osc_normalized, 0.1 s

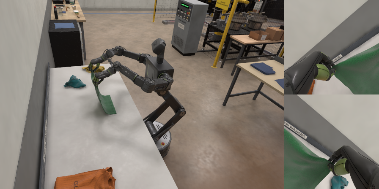R 624 -109 1140, 33 1 -94, 94 0 33, 2, tips 16 42 123, 21 59 126, 3 59 126, -12 51 122, -28 53 109. L 627 138 1153, 33 0 -94, -94 0 -33, 0, tips 19 -44 122, 22 -60 126, 4 -56 125, -12 -52 122, -28 -54 109. Base. Camera 800 1457 2001, -32 -75 -58, -94 34 8

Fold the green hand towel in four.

[0.070, -0.001, -0.032, 0.000, 0.000, 0.000, 1.00, 0.000, 0.000, 0.000, 0.000, 0.000, 0.000, 0.000, 0.000, 0.000, 0.000, 0.000, 0.000, 0.000, 0.000, 0.000, 0.066, -0.002, -0.037, 0.000, 0.000, 0.000, 1.00, 0.000, 0.000, 0.000, 0.000, 0.000, 0.000, 0.000, 0.000, 0.000, 0.000, 0.000, 0.000, 0.000, 0.000, 0.000, 0.000, 0.000, 0.000]
